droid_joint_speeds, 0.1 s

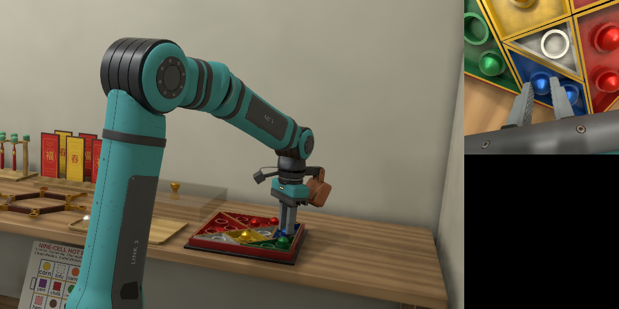R joints 3 4 108 0 68 29, 673 -34 44, 0 0 -100, 53 85 0, 24. Camera -536 -620 468, 83 53 -18, 54 -84 7

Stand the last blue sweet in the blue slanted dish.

[0.00, 0.00, 0.00, 0.00, 0.00, 0.00, 0.80]
